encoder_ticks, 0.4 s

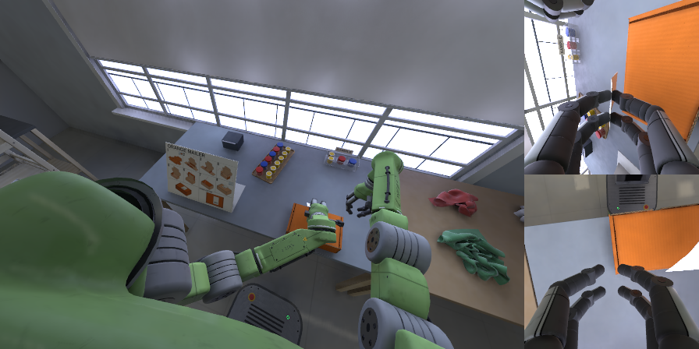R joints 0 27 47 17 47 -130 -43, 584 -194 974, -21 0 -98, 0 100 0, 18, tips 18 -17 147, 18 16 146, -18 17 146, -18 -17 146. L joints -43 -29 70 55 -13 -79 77, 523 -35 974, 70 7 -71, -71 -6 -70, 0, tips 19 5 145, 18 -7 145, -18 -8 145, -18 4 145. Torso joints 826. Base. Camera 103 31 1666, 56 26 -79, 41 -91 0
2044,2355,2583,2245,2582,571,1564,18,18,-17,147,18,16,146,-18,17,146,-18,-17,146,1555,1720,2840,2669,1900,1150,2922,0,19,5,145,18,-7,145,-18,-8,145,-18,4,145,826,0,0,2048

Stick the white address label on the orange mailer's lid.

2043,2356,2582,2245,2582,572,1564,18,18,-18,147,18,17,146,-18,17,147,-18,-18,146,1468,1812,2766,2592,1842,1155,3036,0,19,-2,142,18,6,138,-18,5,139,-18,-8,139,826,0,0,2048
